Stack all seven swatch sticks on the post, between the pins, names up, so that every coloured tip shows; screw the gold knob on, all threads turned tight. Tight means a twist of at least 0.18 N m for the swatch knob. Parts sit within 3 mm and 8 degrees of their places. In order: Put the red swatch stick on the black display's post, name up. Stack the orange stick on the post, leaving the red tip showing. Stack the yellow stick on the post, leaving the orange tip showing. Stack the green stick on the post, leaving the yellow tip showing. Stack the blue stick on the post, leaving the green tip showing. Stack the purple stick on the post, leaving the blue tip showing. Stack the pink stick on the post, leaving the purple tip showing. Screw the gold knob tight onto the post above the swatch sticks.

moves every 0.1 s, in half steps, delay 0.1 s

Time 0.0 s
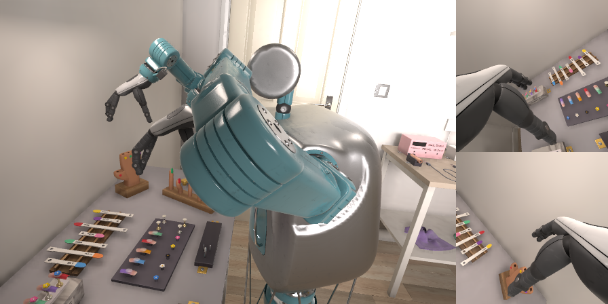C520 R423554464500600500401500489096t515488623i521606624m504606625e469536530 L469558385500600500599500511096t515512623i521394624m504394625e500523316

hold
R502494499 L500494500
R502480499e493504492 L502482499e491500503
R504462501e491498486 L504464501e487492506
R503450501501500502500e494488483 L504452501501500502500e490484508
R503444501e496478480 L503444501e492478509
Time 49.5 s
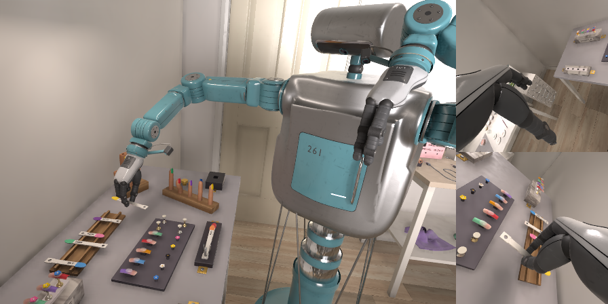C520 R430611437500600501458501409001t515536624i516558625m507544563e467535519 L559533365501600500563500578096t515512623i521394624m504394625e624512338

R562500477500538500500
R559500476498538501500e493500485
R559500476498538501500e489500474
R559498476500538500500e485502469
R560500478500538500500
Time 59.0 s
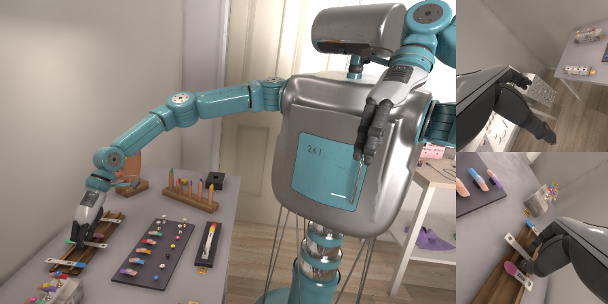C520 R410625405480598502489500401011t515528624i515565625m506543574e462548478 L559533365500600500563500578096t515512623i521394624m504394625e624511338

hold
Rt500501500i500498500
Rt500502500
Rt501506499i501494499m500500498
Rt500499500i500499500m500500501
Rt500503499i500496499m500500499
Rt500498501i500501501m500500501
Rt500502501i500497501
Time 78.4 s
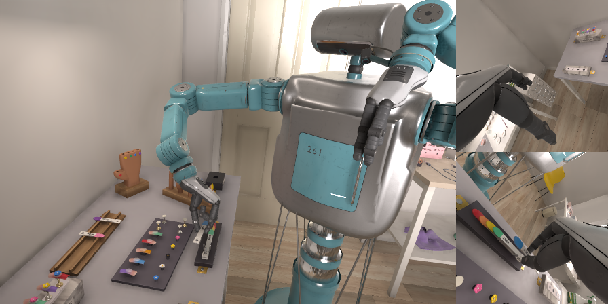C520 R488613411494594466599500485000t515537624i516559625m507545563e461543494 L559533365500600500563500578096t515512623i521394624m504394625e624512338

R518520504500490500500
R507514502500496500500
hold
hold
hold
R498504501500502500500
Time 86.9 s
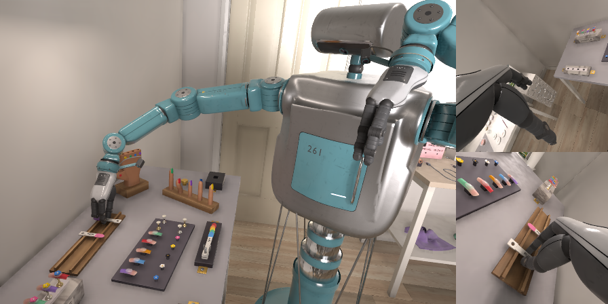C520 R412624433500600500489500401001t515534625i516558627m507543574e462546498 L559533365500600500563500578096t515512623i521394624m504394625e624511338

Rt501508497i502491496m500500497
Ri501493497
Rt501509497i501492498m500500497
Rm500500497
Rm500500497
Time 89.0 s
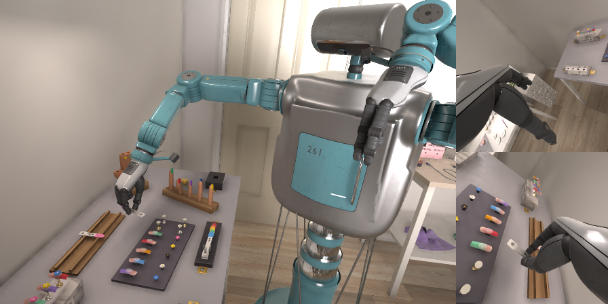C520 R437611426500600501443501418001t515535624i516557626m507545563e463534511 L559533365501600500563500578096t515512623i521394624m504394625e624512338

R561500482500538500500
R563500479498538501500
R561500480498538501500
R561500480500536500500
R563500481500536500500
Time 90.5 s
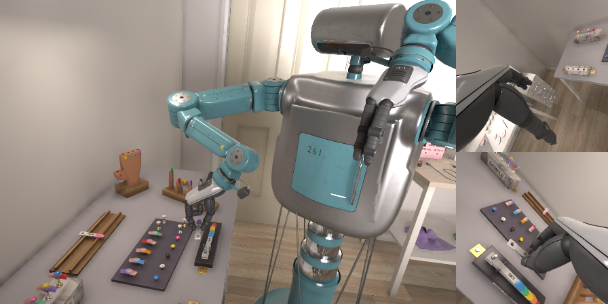C520 R486612412500600500400500504001t515535624i516557626m507545563e466548462 L559533365501600500563500578096t515512623i521394624m504394625e624512338

R521520495502512499500
R508514497
R502508499500502500500
R500502500
hold
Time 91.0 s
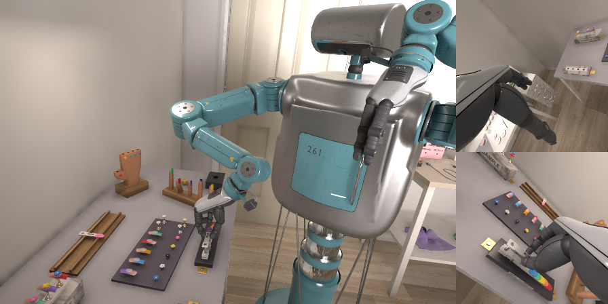C520 R490616410500600500401500513001t515535624i516557626m507545563e468551459 L559533365500600500563500578096t515512623i521394624m504394625e624512338

hold
R500502500
R502506499
R502510499
R500512500
R500514500
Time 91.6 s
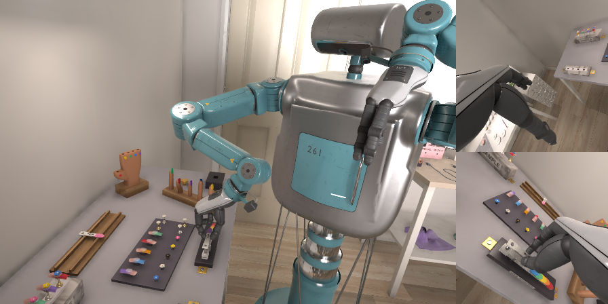C520 R490617410500600500401500513001t515535624i516557626m507545563e468552459 L559533365500600500563500578096t515512623i521394624m504394625e624512338

R500514500
hold
hold
R500500500
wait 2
R500504500
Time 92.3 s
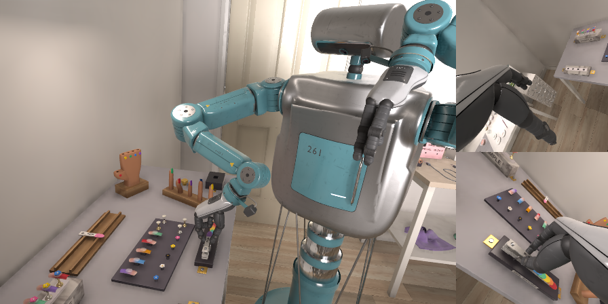C520 R490620410500600500401500513001t515535624i516557626m507545563e468553459 L559533365500600500563500578096t515512623i521394624m504394625e624512338

R500506500498502501500
R500506500
R500506500e499496498
R500508500
R500506500t501506498i501494498
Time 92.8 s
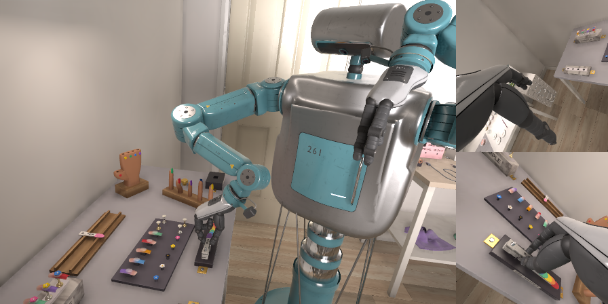C520 R490621410500600499401500513001t515535624i516557626m507545563e469553458 L559533365500600500563500578096t515512623i521394624m504394625e624512338

Rt500502499i500498499
Rt500499500i500501500
Rt500499500i500501500
Rt500498500i500502500
Rt500498500i500502500
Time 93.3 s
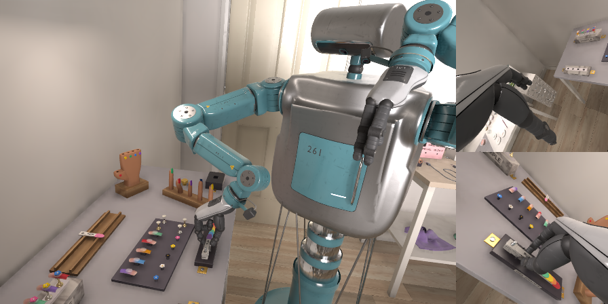C520 R490622410500600499401500513004t515533624i516559626m507545563e469553458 L559533365500600500563500578096t515512623i521394624m504394625e624512338

Rt500494500i499507500m500500502
Rt500495500m500499505
Rt500497500m500499504
Rm499499507
hold
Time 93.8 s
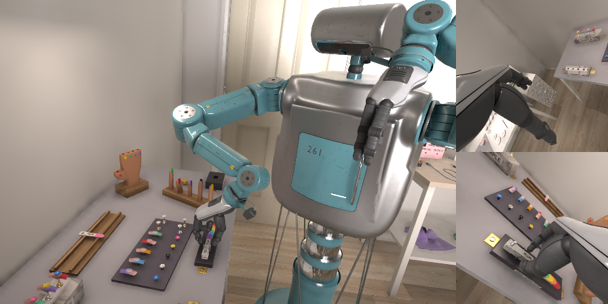C520 R490622410500600499401500514011t515528624i515566626m507543568e469553458 L559533365500600500563500578096t515512623i521394624m504394625e624512338

R500492500m500500505
R498482501i500499499
R494468500500496500500m500500502
R485458501500490500500m500500502
R466460501500480500500
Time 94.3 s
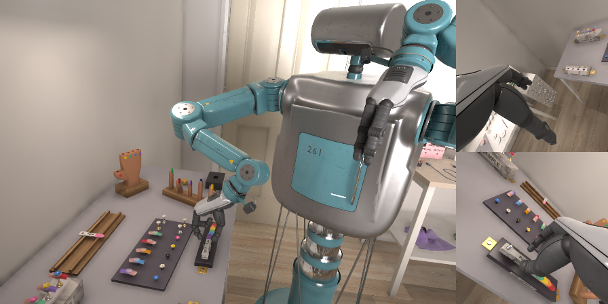C520 R488616410500600499401500510011t515528624i515565625m506543573e467550460 L559533365500600500563500578096t515512623i521394624m504394625e624512338

R448468503500472500500
R439482506502466499500
R436492504500464500500e478466566
R436498504500462500500e484472566
R436498504500462500500e489476567
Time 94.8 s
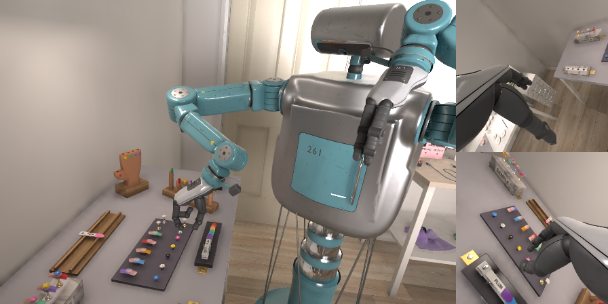C520 R473611411500600500402500480011t515528624i515565625m507543574e461541476 L559533365500600500563500578096t515512623i521394624m504394625e624512338

R434500505500464500500e492480566
R436500504498464501500e496484565
R436500504498464501500e499486559
R436500504500464500500
R436500504500464500500
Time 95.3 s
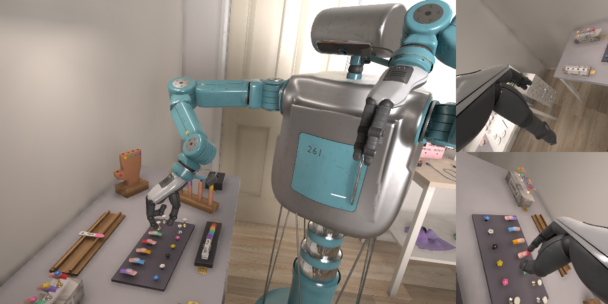C520 R456611412500600500414500449011t515528624i515565625m507543574e460537492 L559533365500600500563500578096t515512623i521394624m504394625e624512338

R436500504498464501500
R436500504500462500500
R436500504500462500500
R438500504500464500500
R438500504500464500500
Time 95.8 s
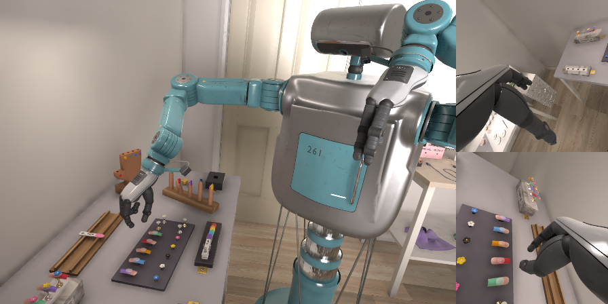C520 R439611413501600500436501423011t515528624i515565625m507543574e460535499 L559533365500600500563500578096t515512623i521394624m504394625e624512338

R436500504500464500500e500486494
R436500504499462503500e497488484
R436498504499464503500
R438502504501464502500
R437504502500464500500
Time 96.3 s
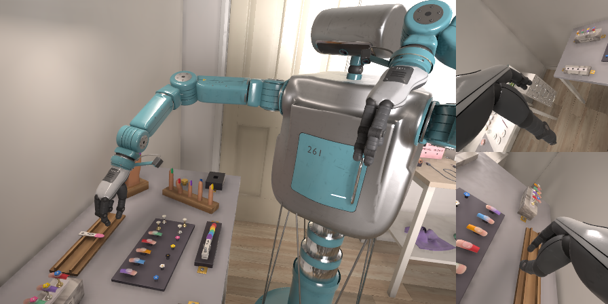C520 R422611414500600500464500407011t515528624i515565625m507543574e460534495 L559533365500600500563500578096t515512623i521394624m504394625e624512338

R440510503500464500500
R448520503500468500500
R461528503500474500500
R478528503499484503500
R490522501499494503500
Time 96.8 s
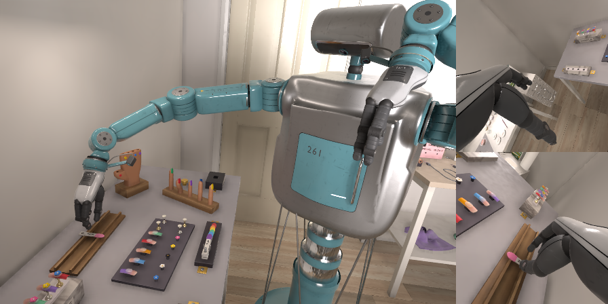C520 R410616415501600499488499401011t515528624i515565625m507543574e461545483 L559533365500600500563500578096t515512623i521394624m504394625e624512338

R496512501
R498504501
hold
hold
R504504501502500499500
R508510499
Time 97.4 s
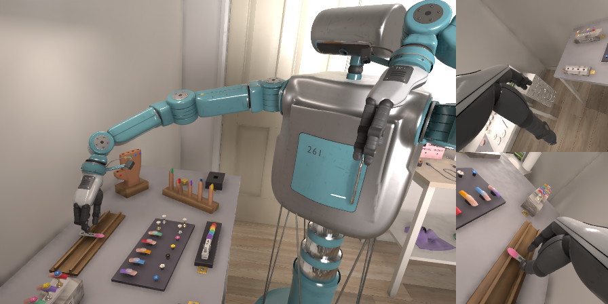C520 R410618415500600500489500401011t515528624i515565625m507543574e461547482 L559533365500600500563500578096t515512623i521394624m504394625e624512338

R510520499
R508528499
R504526499
R500518500
R500510500
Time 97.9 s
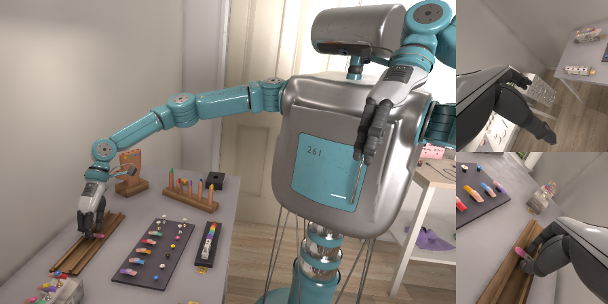C520 R411624415500600500489500401011t515528624i515565625m507543574e462550481 L559533365500600500563500578096t515512623i521394624m504394625e624512338

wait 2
Rt500502500i500498500
Rt500503500
Rt501507499i501494499m500500497
Rt500501500i500499500m500501500
Rt500504499i500496499m500500499
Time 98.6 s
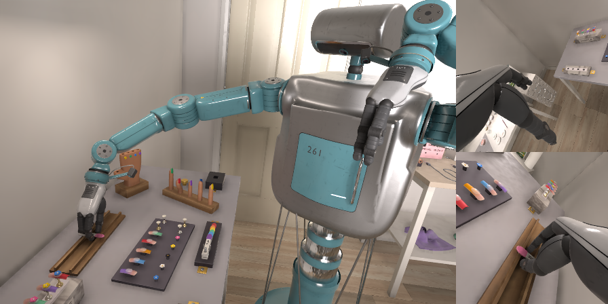C520 R411624415500600500489500401005t515532624i516562625m507543573e462550481 L559533365500600500563500578096t515512623i521394624m504394625e624512338

Rt500500501i500501501m500500502
Rt500503501i500497501
hold
Rt500505500i501495500
Rt500506500i501494500
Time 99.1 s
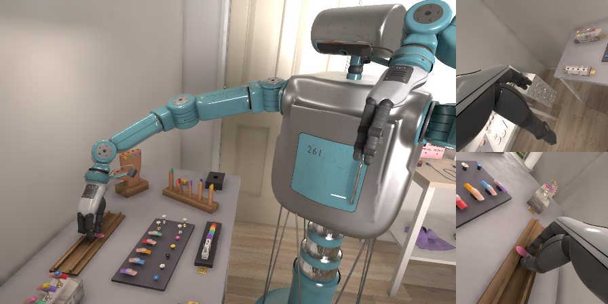C520 R411624415500600500489500401002t515534625i515560626m507543574e462550481 L559533365500600500563500578096t515512623i521394624m504394625e624512338

Rt500504499i501495499m500500499
Rt500508497i501492497m500500497
Rt500509496i501491496
Rt501511497i501490497m500500497
Rm500500497
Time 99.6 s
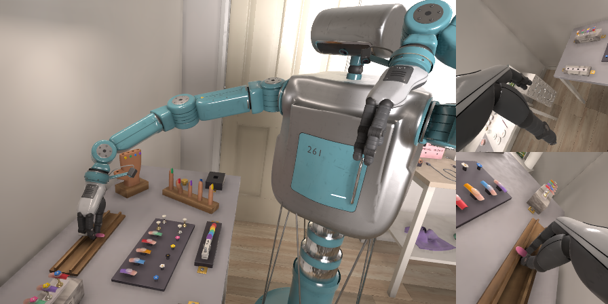C520 R411624415500600500489500401000t515536624i516558626m507543572e462550481 L559533365500600500563500578096t515512623i521394624m504394625e624512338

Rm500500497
hold
Rm500500497
R500492500
R502482499
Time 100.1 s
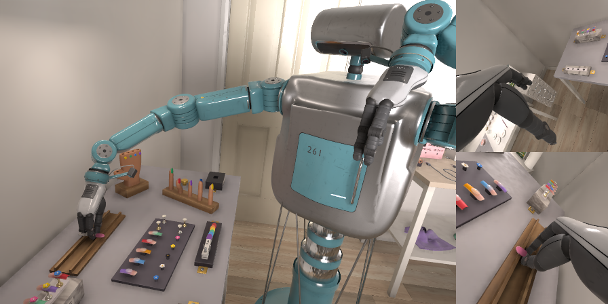C520 R411624415500600500489500401000t515536625i516558626m507544568e462549481 L559533365500600500563500578096t515512623i521394624m504394625e624512338

R504464501501498502500m500500497
R513450500501492502500
R533448497500482500500e492464526
R553458495499470498500m500501498e496468527
R564474496499464498500
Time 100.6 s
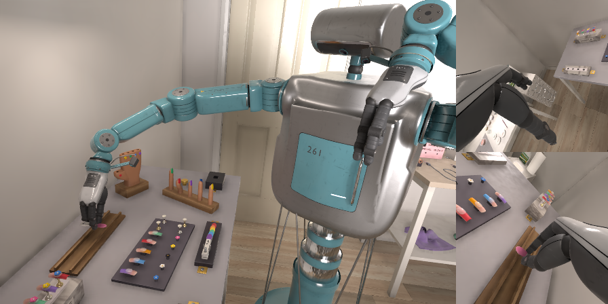C520 R416613414499600500498500400000t515536625i516558626m507544565e460542488 L559533365500600500563500578096t515512623i521394624m504394625e624511338

R568490494500462500500
R568498494500462500500
R568500494500462500500
R568500494501462497500
R568500494501460497500
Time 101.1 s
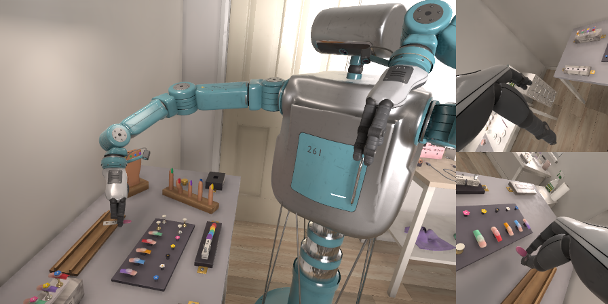C520 R434611413499600500532500405000t515536625i516558626m507545563e460541492 L559533365500600500563500578096t515512623i521394624m504394625e624512338

R568500494500460500500
R568500494500462500500
R568500494499462498500e499496490
R570500494501462497500
R570500494502462499500
